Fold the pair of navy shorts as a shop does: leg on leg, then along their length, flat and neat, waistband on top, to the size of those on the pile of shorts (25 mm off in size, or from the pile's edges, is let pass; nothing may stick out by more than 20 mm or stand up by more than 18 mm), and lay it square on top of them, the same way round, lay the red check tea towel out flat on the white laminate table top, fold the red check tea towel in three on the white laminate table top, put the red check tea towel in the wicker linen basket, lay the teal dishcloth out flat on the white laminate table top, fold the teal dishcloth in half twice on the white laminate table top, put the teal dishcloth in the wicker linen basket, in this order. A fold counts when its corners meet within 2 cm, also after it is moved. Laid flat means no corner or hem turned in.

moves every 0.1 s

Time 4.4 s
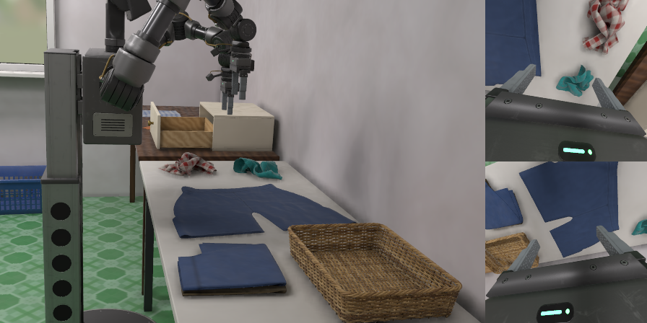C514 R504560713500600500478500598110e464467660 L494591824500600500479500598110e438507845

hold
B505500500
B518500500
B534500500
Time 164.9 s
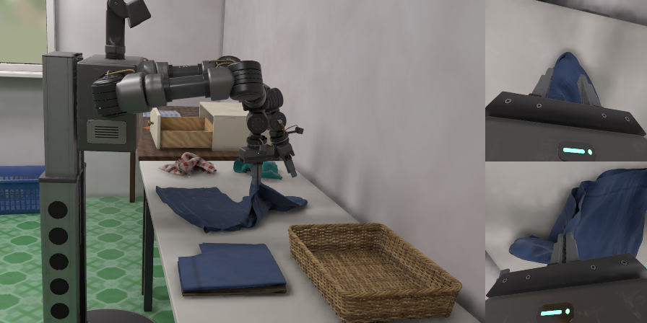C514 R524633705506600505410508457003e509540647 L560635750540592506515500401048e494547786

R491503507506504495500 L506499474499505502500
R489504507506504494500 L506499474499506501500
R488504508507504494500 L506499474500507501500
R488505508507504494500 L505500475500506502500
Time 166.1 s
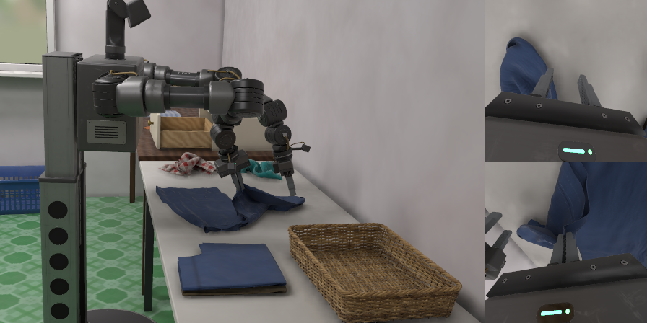C514 R511640713533589530412541475003e510552641 L558645720532595498494500400048e495556761

R494504503504501496500 L491514489500503501500
R495503502503501497500 L492511492
R497502501 L496505496
hold
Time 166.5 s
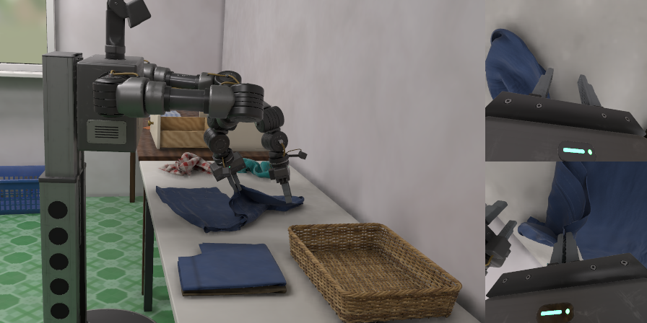C514 R509642714537587534414545478003e510555641 L555649717531595498491500400048e495559760

hold
hold
L500502500
L499504501500500501500
L499506501500499501500
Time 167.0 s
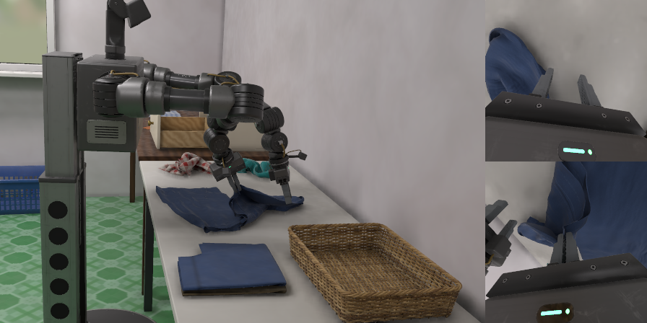C514 R509642714537587534414545478003e510555641 L555650717530595497491500400048e495559759

L499507502500498501500
L499509502500498502500
L499509503500498502500
L498509504500498502500
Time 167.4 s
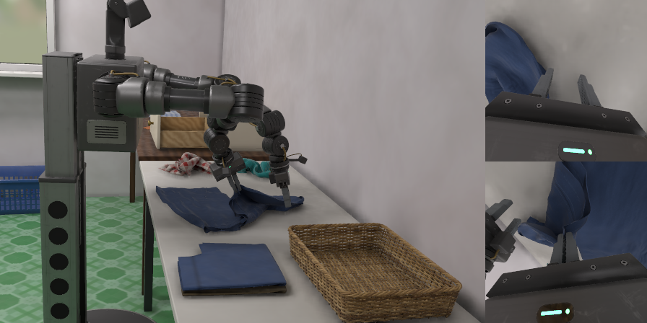C514 R509642714537587534414545478003e510555641 L554654718528596498494500400048e494562758

L498509506500498502500
L499509506500497502500
L499508506500497502500
L498507507500498502500
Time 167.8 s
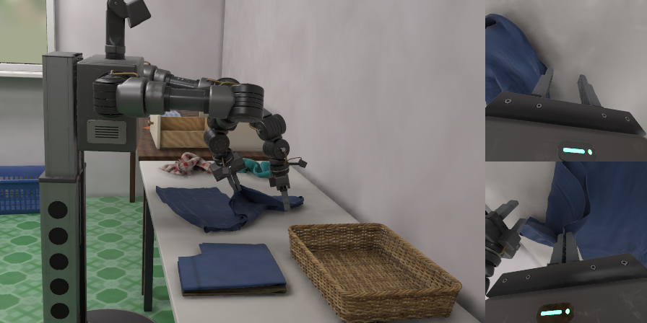C514 R509642714537587534414545478003e510555641 L554657720525597499498500400048e494565758

L498506508500498501500
L499504511
L499503512
L500502513
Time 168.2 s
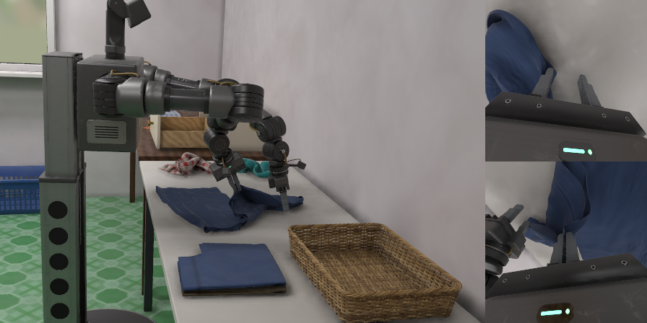C514 R509642714537587534414545478003e510555641 L553659724524597500500500400048e494566761

L500502513
L500502510
L500503509
L500504506501500500500
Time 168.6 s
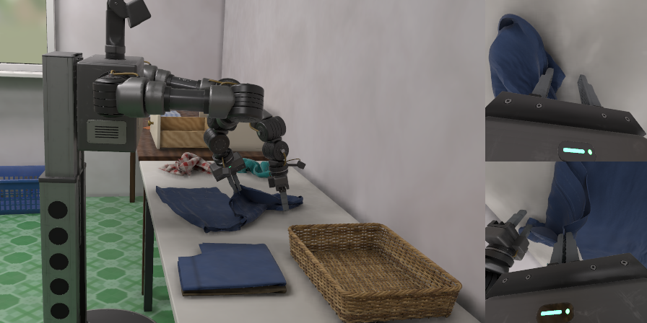C514 R509642714537587534414545478003e510555641 L553661729524597500499500400048e495566766

L500506504
L500507502501500500500
L500507502501500500500
L499506501
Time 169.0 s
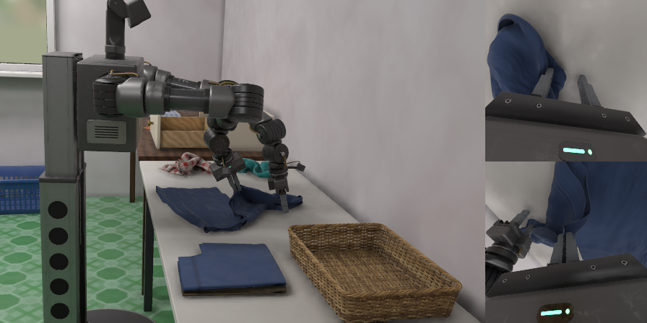C514 R509642714537587534414545478003e510555641 L554663730524597501499501400048e495568765

L499505500
hold
L499504501500500501500
hold
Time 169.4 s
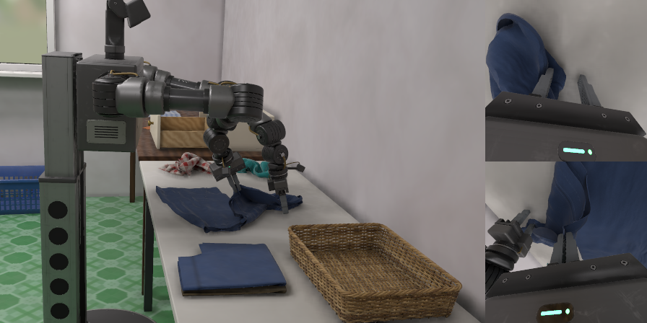C514 R509642714537587534414545478003e510555641 L554664730524597502499502400048e494569764

hold
L500504502500500500496
L500504503
L499504505500500501494
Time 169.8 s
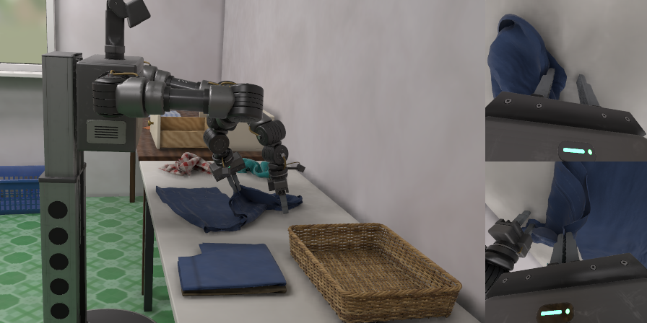C514 R509642714537587534414545478003e510555641 L554664731525597503499503400044e494569764

L499504505500500501494
L500504504500500500494
L500504504500500500494
L499504504500500501494
